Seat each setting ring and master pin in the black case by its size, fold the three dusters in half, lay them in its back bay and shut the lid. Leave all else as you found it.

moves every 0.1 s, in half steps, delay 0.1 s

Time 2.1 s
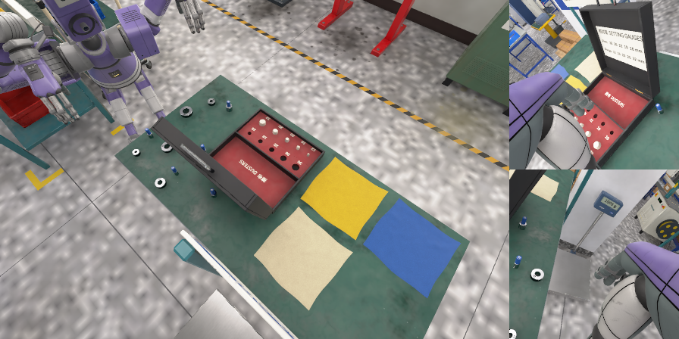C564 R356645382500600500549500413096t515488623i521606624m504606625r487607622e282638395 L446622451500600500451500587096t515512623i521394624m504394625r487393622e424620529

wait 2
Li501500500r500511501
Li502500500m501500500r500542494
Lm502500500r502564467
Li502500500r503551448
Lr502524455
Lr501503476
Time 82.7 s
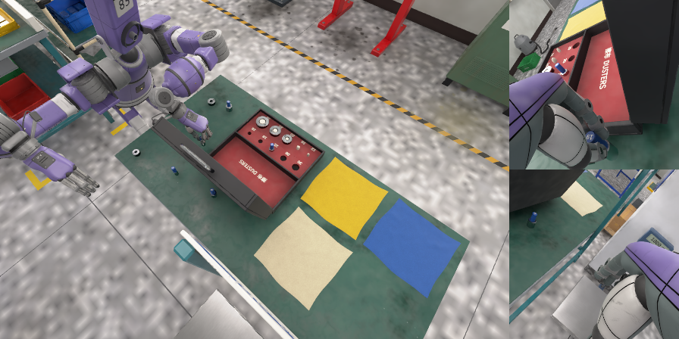C564 R366668330500600500586500448096t515488623i521606624m504606625r487607622e296669364 L447702390500600500403500523004t515463624i525446625m506442625r490457556e463651459

L575482546500524500500
L582496541500526500500
L587500532500526500500
L589500519500526498500
L591500509500526498500
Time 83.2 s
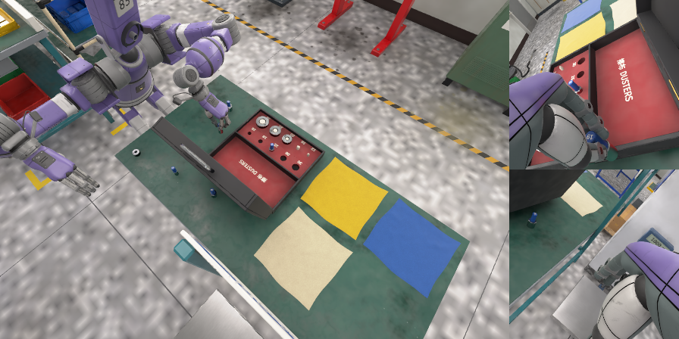C564 R366668330500600500586500448096t515488623i521606624m504606625r487607622e296669365 L467697401500600500410500543004t515463624i525446626m506442625r490457556e474651482

L593502500500526500500e513518542
L593502496500524500500e509516531
L592504494500524500500e508518521
L590506492500524500500
L575516489500520498500
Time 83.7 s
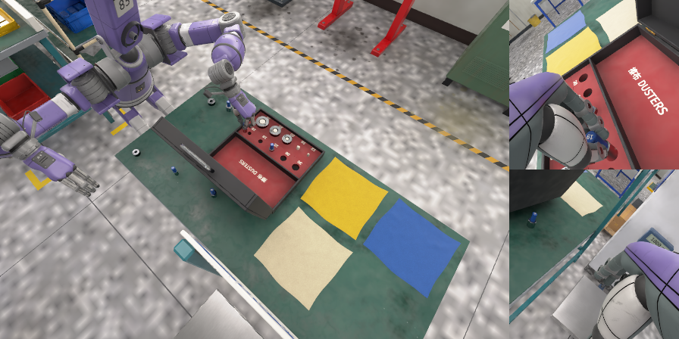C564 R366668330500600500586500448096t515488623i521606624m504606625r487607622e296669364 L492698401500600500423500564004t515463624i525446626m506442625r490457556e478657492

L558528486500514498500
L534532486
L518530487
L507520493
L502506498
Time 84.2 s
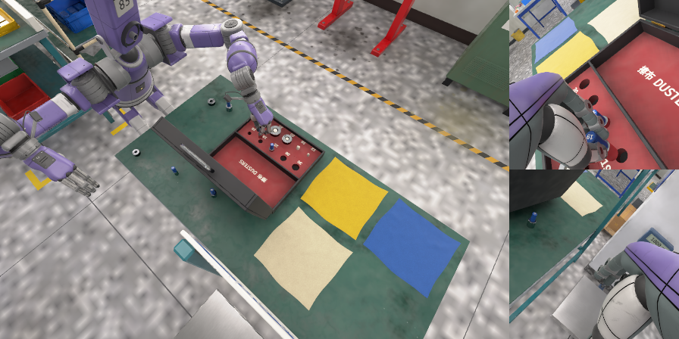C564 R366668330500600500586500448096t515488623i521606624m504606625r487607622e296669365 L506705398500600500430500572004t515463624i525446626m506442625r490457556e479663490

hold
hold
L498506500496500501500
L498512500494500501500
L498514502494500503500
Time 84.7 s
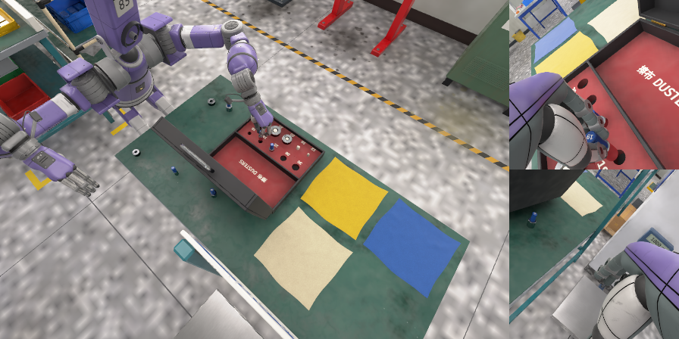C564 R366668330500600500586500448096t515488623i521606624m504606625r487607622e296669365 L506706397500600498430501571004t515463624i525446626m506442625r490457556e479664490

L496512501494500503500
hold
L500502500498500500500
hold
hold
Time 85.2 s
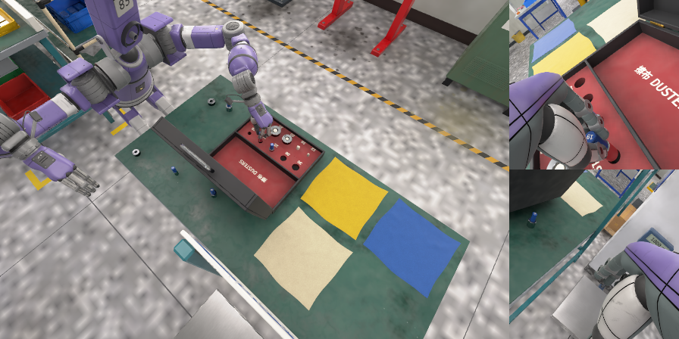C564 R366668330500600500586500448096t515488623i521606624m504606625r487607622e296669365 L506708397499600495430503571004t515463624i525446626m506442625r490457556e479666492

hold
L500502500
L500504500
L500506500
L500506500
L500506500
L500506500
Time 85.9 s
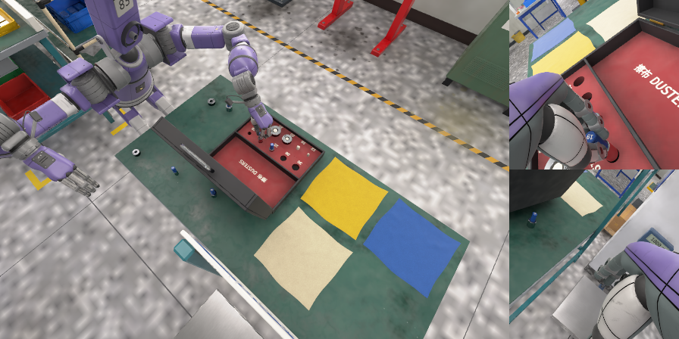C564 R366668330500600500586500448096t515488623i521606624m504606625r487607622e296669364 L506710397499600495430503571004t515463624i525446626m506442625r490457556e480666492

L498506500
L498506500
L500504500
L500506500
L500506500
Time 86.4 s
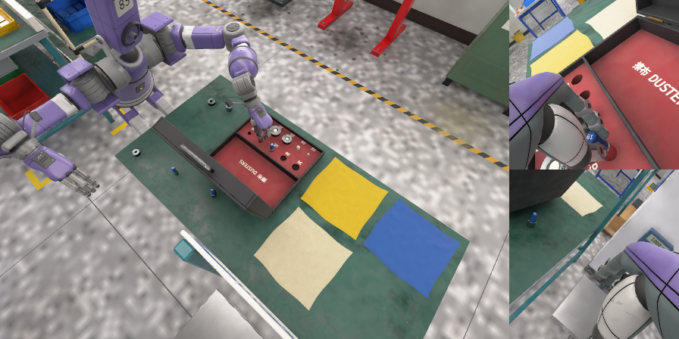C564 R366668330500600500586500448096t515488623i521606624m504606625r487607622e296669364 L506711397499600495430503571004t515463624i525446626m506442625r490457556e480667492

L500506500
L500506500
L500506500e500494498
L500506500
L500506500
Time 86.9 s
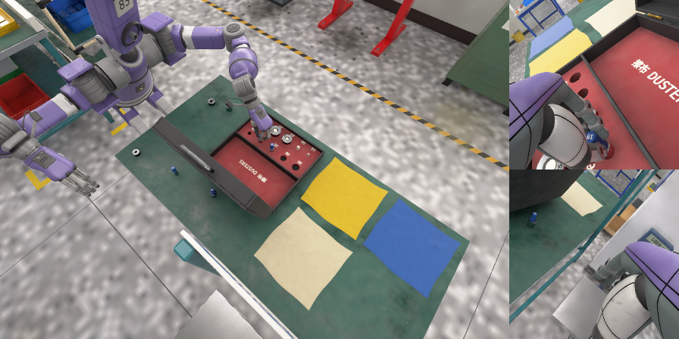C564 R366668330500600500586500448096t515488623i521606624m504606625r487607622e296669364 L506713397499600495430503571004t515463624i525446626m506442625r490457556e480667492

L500506500t502484494
L500506500
L500506500
L500506500
L500500500
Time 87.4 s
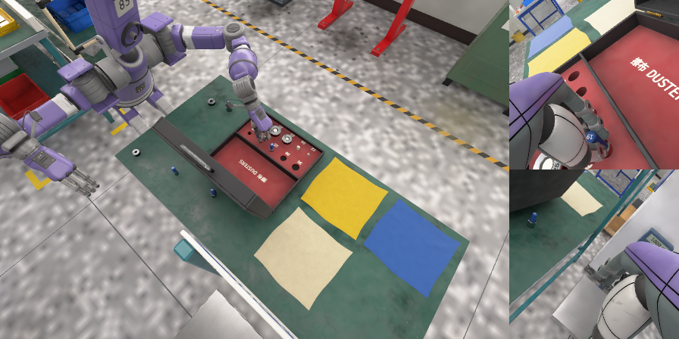C564 R366668330500600500586500448096t515488623i521606624m504606625r487607622e296669364 L506715397499600495430503571004t515463624i525446626m506442625r490457556e480668493

hold
hold
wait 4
Lt501492498i499504499m500504498
Lt500501500i500499500m500499500
hold
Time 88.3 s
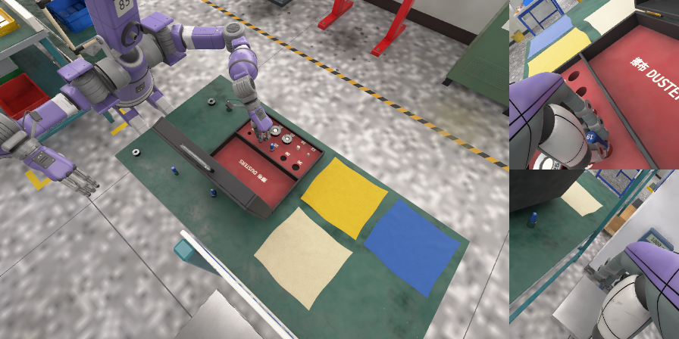C564 R366668330500600500586500448096t515488623i521606624m504606625r487607622e296669364 L506714397499600495430503571005t515464624i525446626m506442625r490457556e480668492

Lt500502500i500498500m500498500
Lt500502500i500498500m500498500
Lt500503500i500497500m500497500
Lt501508500i499487499m500491500r500501504
Lt501508500r500502506
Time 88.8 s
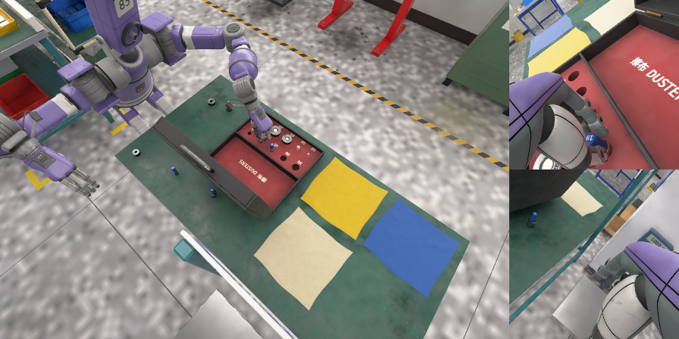C564 R366668330500600500586500448096t515488623i521606624m504606625r487607622e296669364 L506715397499600495430503571011t514467624i525443626m506438625r490457556e480668492

Lm500495500r500502507
Lr500501505
Lr500500504
hold
hold
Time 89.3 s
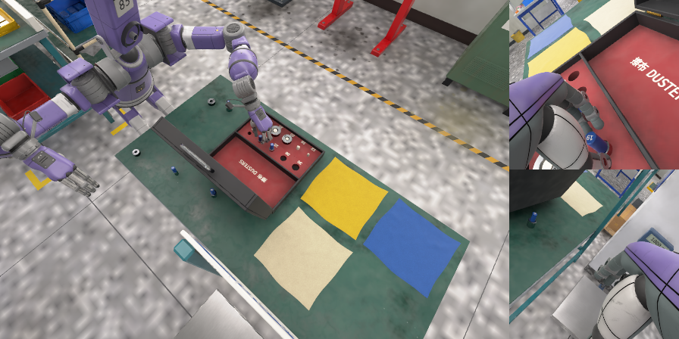C564 R366668330500600500586500448096t515488623i521606624m504606625r487607622e296669364 L506715397499600495430503571029t515475624i524431625m506431625r490460565e480668492

hold
L500490502
L500472502
L498452500
L496436499
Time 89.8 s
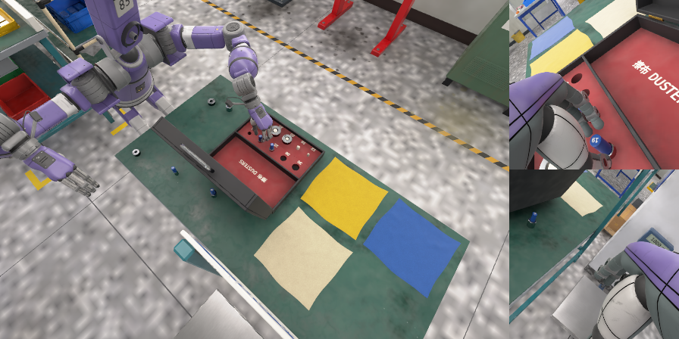C564 R366668330500600500586500448096t515488623i521606624m504606625r487607622e296669364 L506710397499600495430503571029t515475624i524431625m506431625r490459566e480667493

L477440506502506500500
L450450515502512500500
L431474522502514500500e499480529
L417488525502516500500e499484531
L413498527502518500500e500490533
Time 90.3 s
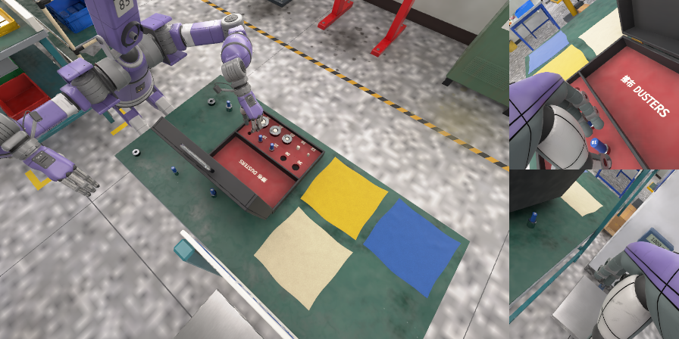C564 R366668330500600500586500448096t515488623i521606624m504606625r487607622e296669364 L491698402499600496438502578029t515475624i524431625m506431625r490459566e479660498

L413500527502518500500
L413500525502518502500
L415500525504518501500
L415500525504518499500
L413500523502518500500
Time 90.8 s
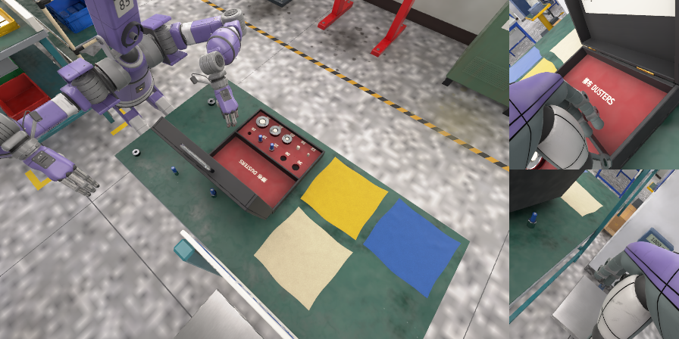C564 R366668330500600500586500448096t515488623i521606624m504606625r487607622e296669364 L470698408500600498451501587029t515475624i524431625m506431625r490459566e479659503

L413500515502518502500e497486494
L410500508502518502500e494480479
L412500495502518500500
L412502483502520500500
L416504470502518502500
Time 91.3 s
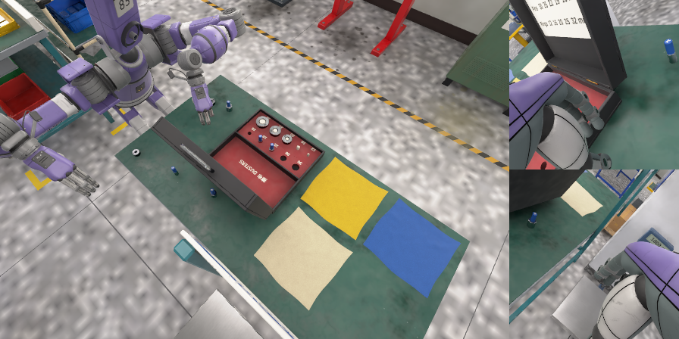C564 R366668330500600500586500448096t515488623i521606624m504606625r487607622e296669364 L446698410500600500466500594029t515475624i524431625m506431625r490459566e478656499

L422504459500516502500e485488427
L426504448500516500500e480488420
L431504441500516500500e473488417
L436504438500514500500e472494422
L438504436498514500500e469498424
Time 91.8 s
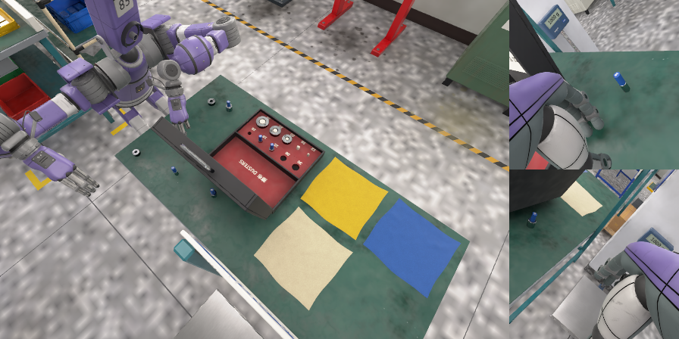C564 R366668330500600500586500448096t515488623i521606624m504606625r487607622e296669364 L425699397500600501481499598029t515475624i524431625m506431625r490459566e473652478

L440504435498514500500e465500429
L441506431500514500500e461504428
L461506426500512502500e462510435
L488506419498508500500e469512451
L513506425498504500500
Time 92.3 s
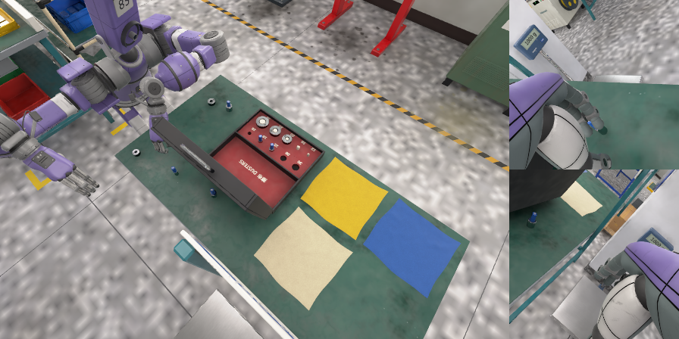C564 R366668330500600500586500448096t515488623i521606624m504606625r487607622e296669365 L411700377500600501493499600029t515475624i524431625m506431625r490459566e463653458

L530506438498502500500
L533504454
L527502469
L517502481
hold
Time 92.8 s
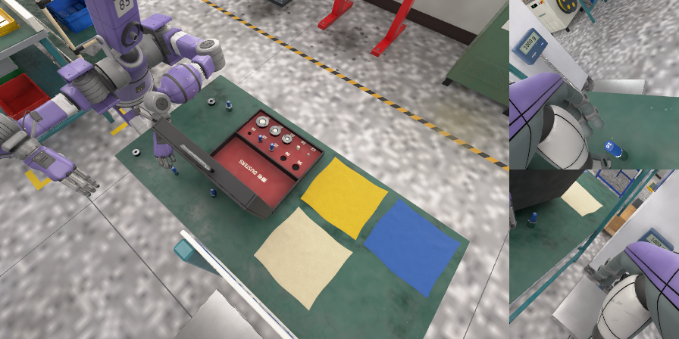C564 R366668330500600500586500448096t515488623i521606624m504606625r487607622e296669364 L418702364500600501495499600029t515475624i524431625m506431625r490459566e459657451

hold
L500500500
L499506496
L501514492
L501522492
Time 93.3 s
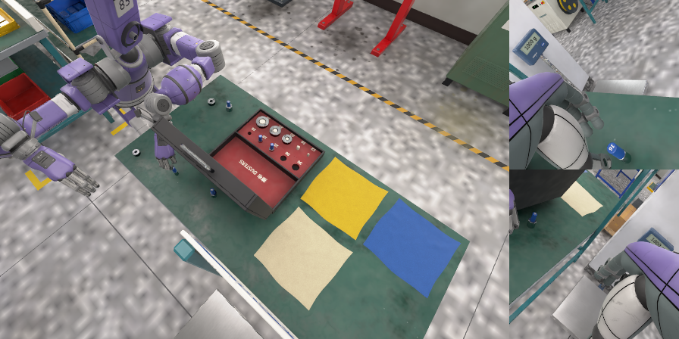C564 R366668330500600500586500448096t515488623i521606624m504606625r487607622e296669364 L418703363500600500495500600029t515475624i524431625m506431625r490459566e459658451

L501530492
L499536494
L500538498e502510500
L500536500e502510500
L500530500
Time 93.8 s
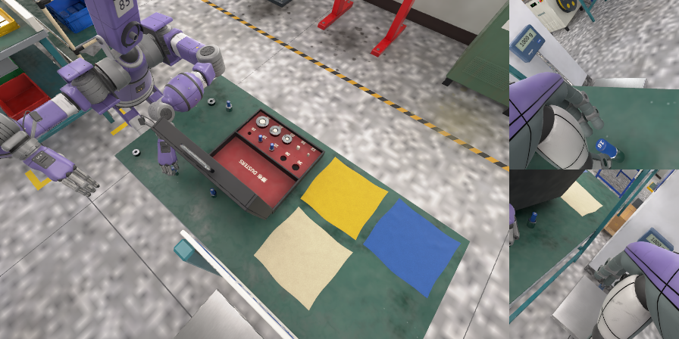C564 R366668330500600500586500448096t515488623i521606624m504606625r487607622e296669364 L418712361500600500494500600029t515475624i524431625m506431625r490459566e459662449

L500524500
L500516500
L500508500
hold
hold
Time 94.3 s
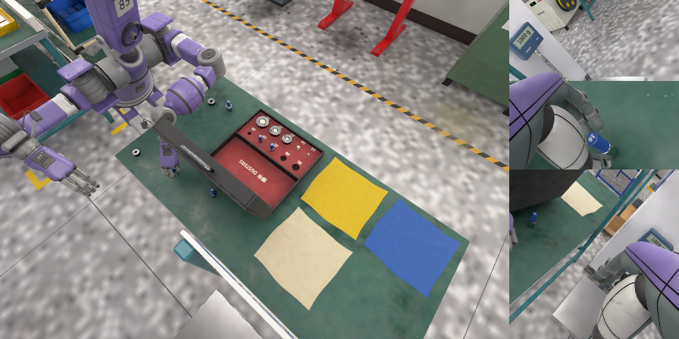C564 R366668330500600500586500448096t515488623i521606624m504606625r487607622e296669364 L418716361500600500494500600029t515475624i524431625m506431625r490459566e459664449

hold
Lt500495500i500504500m500505500
hold
Lt500495500i500504500m500505500
Lt500495500i500504500m500505500
Lt500496500i500504500m500505500
Lt500496500i500504500m500505500
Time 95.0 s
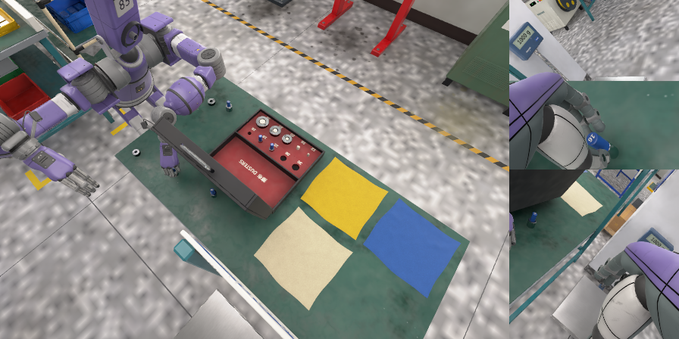C564 R366668330500600500586500448096t515488623i521606624m504606625r487607622e296669364 L418716361500600500494500600018t515469625i524436625m506437625r490459566e459664449

Lt500495500i500504500m500505500
Lt500495500i500504500m500505500
Lt499500500i500505500m500501500
Li500503500
Lt500492497i499502499m500504498
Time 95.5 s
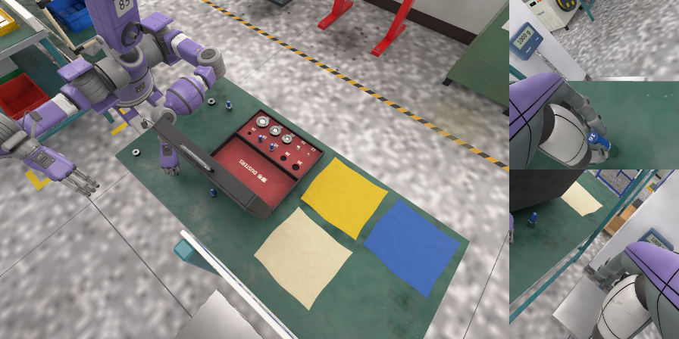C564 R366668330500600500586500448096t515488623i521606624m504606625r487607622e296669364 L418716361500600500494500600009t515466625i524441626m506443626r490459566e459664449

Lt502484495i498503498m500507497r500500497
hold
Lt501487496i499505498r500500497
Li499506498r500500497
Lt500489496
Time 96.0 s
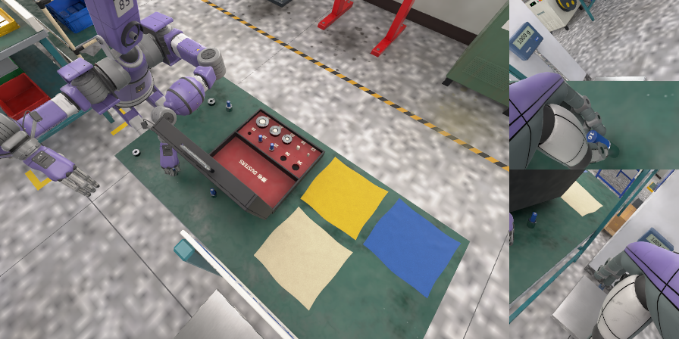C564 R366668330500600500586500448096t515488623i521606624m504606625r487607622e296669364 L418716361500600500494500600006t516463624i524440625m506443625r490459563e459664449

Lr500500497
hold
Lr500499497
hold
hold
L498484502t499489497r500499498
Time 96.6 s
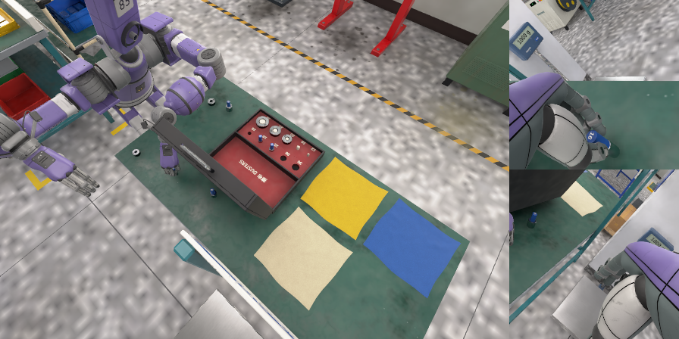C564 R366668330500600500586500448096t515488623i521606624m504606625r487607622e296669364 L418716361500600500494500600006t516463624i524441625m506443625r490458558e459664449

L495464507
L491450516
L482444527
L471452546e508460523
L464464563t500487495i499507498m500508496r500499500
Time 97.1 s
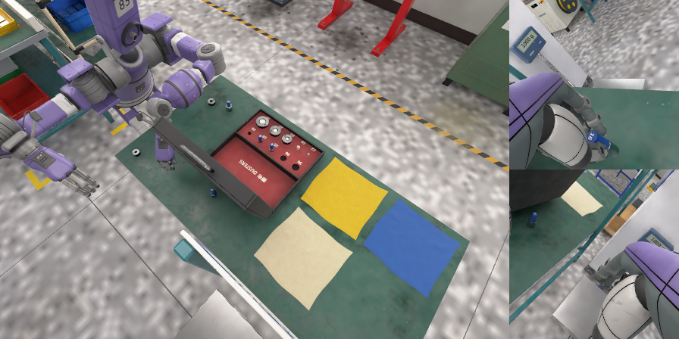C564 R366668330500600500586500448096t515488623i521606624m504606625r487607622e296669364 L416707365500600500494500600006t516463624i524441625m506443626r490457556e459659451

L478476575500498500500t500485495
L502482579t500483494i499508497m499509496
L529488576500496500500i498508497
L551492570502496500500t500484494
L562492564502496500500e540500576
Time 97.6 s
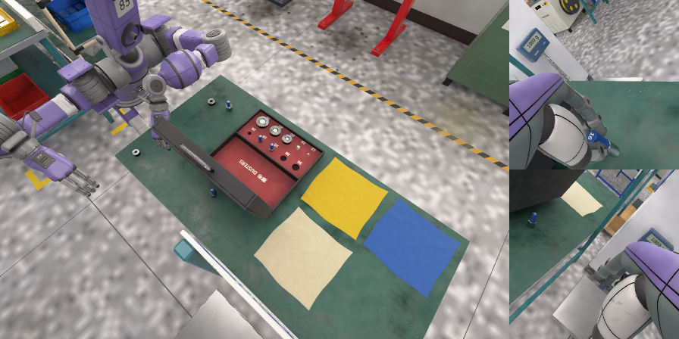C564 R366668330500600500586500448096t515488623i521606624m504606625r487607622e296669364 L414700384500600499493501600005t516463624i524442625m506443625r490457556e466653463

L566494562502494500500e536500581
L567494561e531502584
L567494559502496500500t500487495i499506498m500508496
L566494555500494500500t500485495i499507498
L572494550500494500500t500487495i499506498
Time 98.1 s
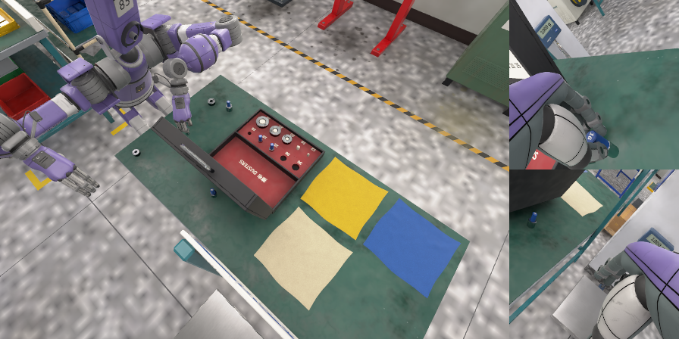C564 R366668330500600500586500448096t515488623i521606624m504606625r487607622e296669364 L432698401501600500488501599006t516463624i524442625m506443625r490457556e476654485

L577496544502494500500t499489496i499505498m500506497
L581498537502494500500e506512570
L584498526
L586498517500496500500
L589500509500494500500t500487496m500508497
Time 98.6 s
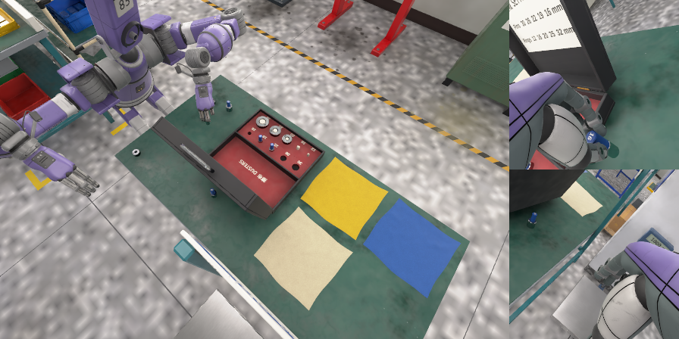C564 R366668330500600500586500448096t515488623i521606624m504606625r487607622e296669364 L453697412500600500484500599006t515463624i524442625m506443625r490457556e479659505

L589500501500494500500t500485495i498506498m500508496
L590502492500494500500t501484495i498507498m500509496
L590502491500494500500t501484494
L587504489500494498500e501502492
L583508488t500484494i499508497
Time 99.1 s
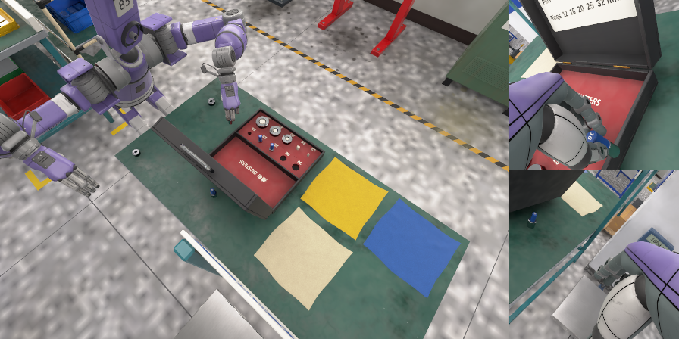C564 R366668330500600500586500448096t515488623i521606624m504606625r487607622e296669364 L477698412500600500478500598006t516463624i524441625m507443626r490457556e479664510

L567518486500496498500
L550530485
L530532485
L514526489t499490497i498505499m499507497
L505516495
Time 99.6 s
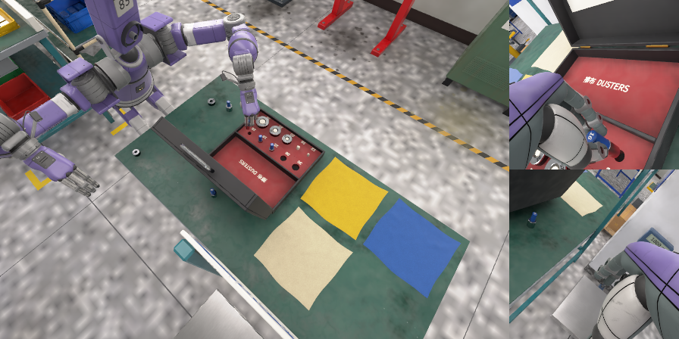C564 R366668330500600500586500448096t515488623i521606624m504606625r487607622e296669365 L494703409500600500476500597006t516463624i524442625m507443626r490457556e480666506

hold
Lt500489496i499505498
hold
L500500500
L500504500500500502500
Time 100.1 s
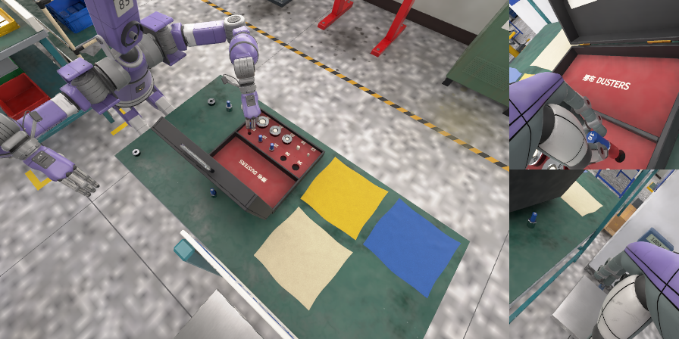C564 R366668330500600500586500448096t515488623i521606624m504606625r487607622e296669365 L494705408501600500476501597006t515464624i524442625m506443626r490457556e480667505

L500510500498500502500
L500514500498500502500
L500512500498500502500
L500506500
L500502500
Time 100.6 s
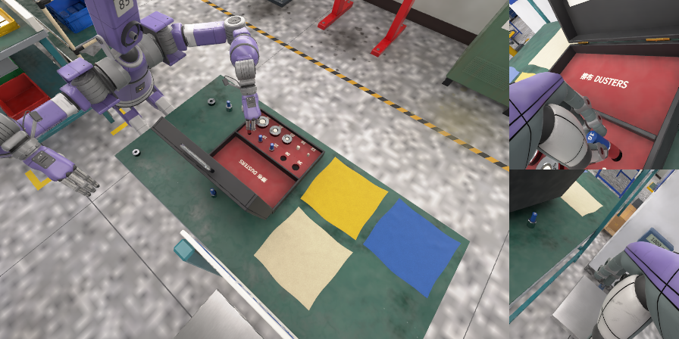C564 R366668330500600500586500448096t515488623i521606624m504606625r487607622e296669365 L494708408499600499476501597006t515464624i524442625m506443626r490457556e480669506

hold
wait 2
L500502502
L500504502
L500506500
L500506500
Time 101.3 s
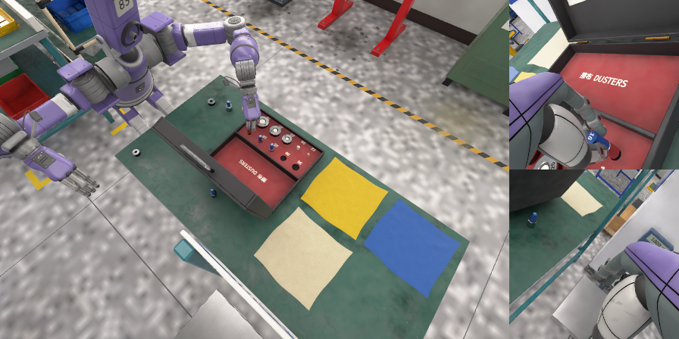C564 R366668330500600500586500448096t515488623i521606624m504606625r487607622e296669365 L494709408499600498476501597006t515464624i524442625m506443626r490457556e480669506

L500506500
L500506500
L500506500
L500506500
L500508500
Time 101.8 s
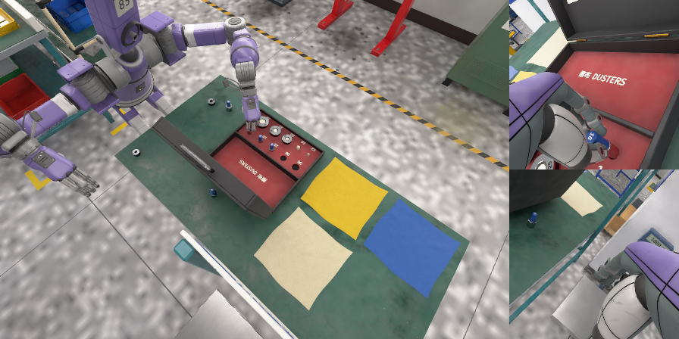C564 R366668330500600500586500448096t515488623i521606624m504606625r487607622e296669365 L494710408499600498476501597006t515464624i524442625m506443626r490457556e480670506

L500508500
L500506502
L500504502
L500506500
L500506498
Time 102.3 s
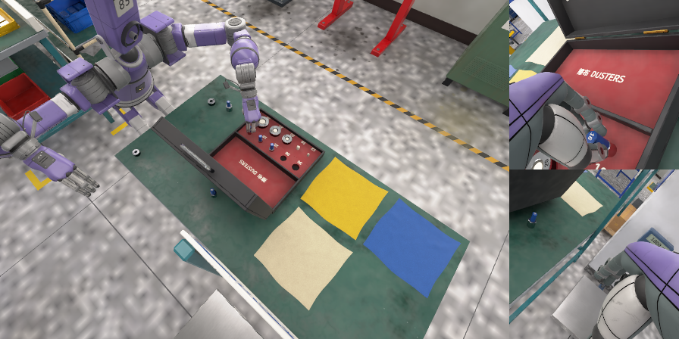C564 R366668330500600500586500448096t515488623i521606624m504606625r487607622e296669365 L494712408499600498476501597006t515464624i524442625m506443626r490457556e480671506

L500506500e500494500
L500506500
L500504500
L500506500
L500506500
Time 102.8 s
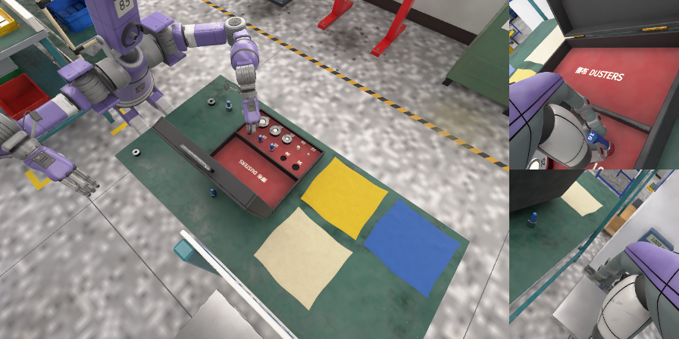C564 R366668330500600500586500448096t515488623i521606624m504606625r487607622e296669364 L494714408499600498476501597006t515464624i524442625m506443626r490457556e480671506

L500506500
hold
L500500500t500488496i499506498m500508496
Lt500487496
hold
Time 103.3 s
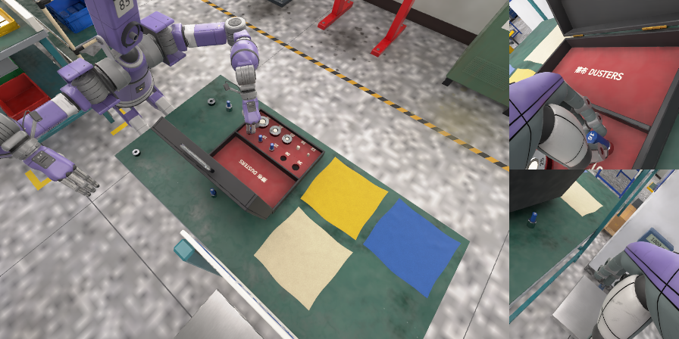C564 R366668330500600500586500448096t515488623i521606624m504606625r487607622e296669364 L494714408499600498476501597006t516464624i524442625m506443625r490457556e480671506

Lm499508496
hold
hold
Lt500490497i499504498m500506497
Lt500497499i500501499m500502499
Lt500501500i500499500m500499500
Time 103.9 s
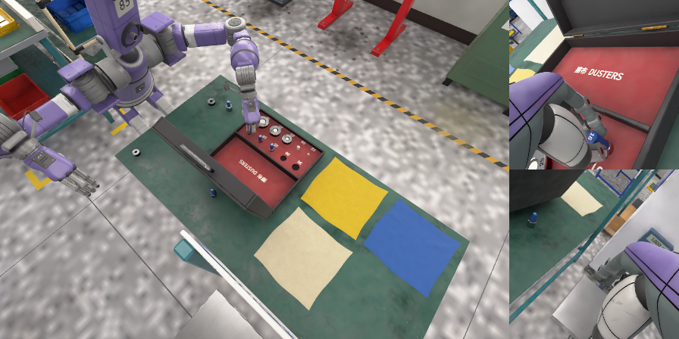C564 R366668330500600500586500448096t515488623i521606624m504606625r487607622e296669364 L494714408499600498476501597007t516464624i524441625m506443625r490457556e480671506

Lt500501500i500499500m500499500
Lt500502500i500498500m500498500
Lt500502500i500497500m500497500
Lt500506500i500494500m500493500r500501501
Lt500510500i500489501m500488500r500502505
Lt500515500i499485501m500485500r500501505
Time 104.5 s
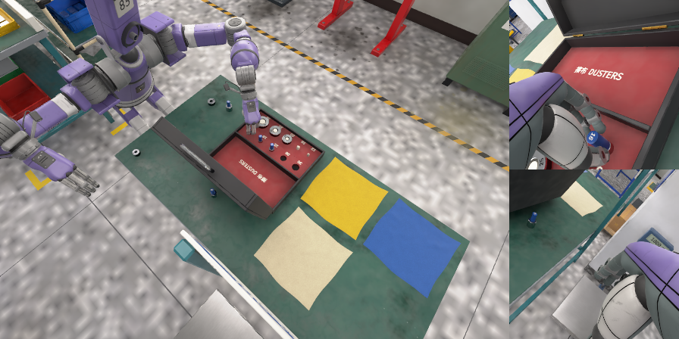C564 R366668330500600500586500448096t515488623i521606624m504606625r487607622e296669364 L494714408499600498476501597017t516469625i524436625m506437625r490457557e480671506

Lt500513500m500487500r500501505
Lr500501505
Lm500497500r500501504
Lr500501503
hold
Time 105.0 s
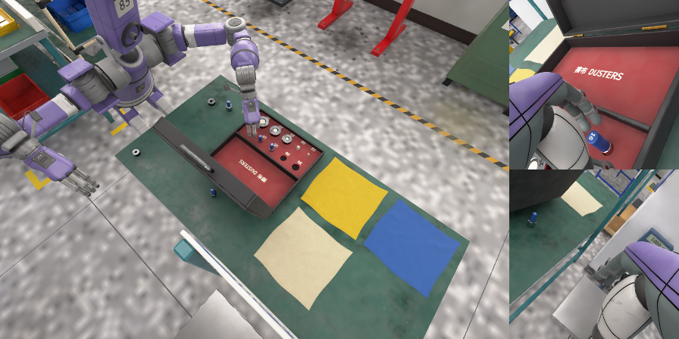C564 R366668330500600500586500448096t515488623i521606624m504606625r487607622e296669364 L494714408499600498476501597046t515484625i524423626m506423625r490459565e480671506

hold
Lr500500501
L500498500
L500482500
L500464500
L496446501
L490436502
L464444504500506500500
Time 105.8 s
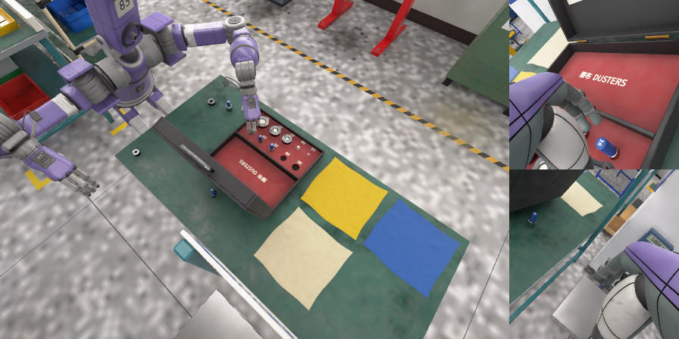C564 R366668330500600500586500448096t515488623i521606624m504606625r487607622e296669364 L494707408499600498476501597046t515484625i524423626m506423625r490460566e480668506

L436458507500514500500
L420478508502516500500e500484510
L414492509502516500500e497488507
L410500509500518500500e497490509
L408502510500518500500
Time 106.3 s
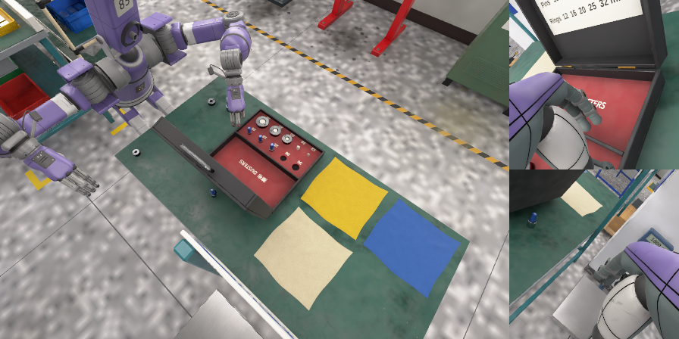C564 R366668330500600500586500448096t515488623i521606624m504606625r487607622e296669365 L477698410499600499486501599046t515484625i523423626m506423625r490460566e480664508

L410500509502518500500
L410500508502518500500
L410500506500518500500
L410502506500516500500
L409502502500516502500e496484468
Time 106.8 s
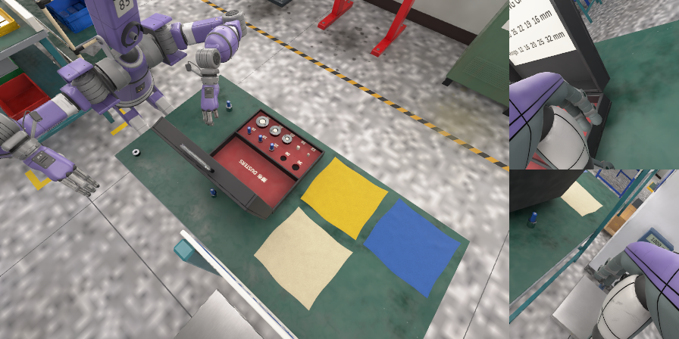C564 R366668330500600500586500448096t515488623i521606624m504606625r487607622e296669364 L452698412501600499503501600046t515484625i523423626m506423625r490460566e479662506

L412502497500516502500
L413502491502516500500
L412502485500516500500
L413502481500514502500
L415504476500514502500e484482430
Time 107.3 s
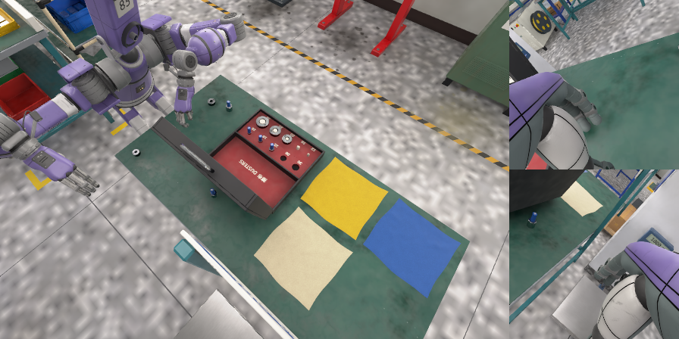C564 R366668330500600500586500448096t515488623i521606624m504606625r487607622e296669364 L428699411501600500518500598046t515484625i523423626m506423625r490460566e478658494

L416504470500512500500e476480421
L417504466500512500500e472482420
L416506462500512500500e468486418
L420506461498510500500e462490421
L420506461498510500500e454492421
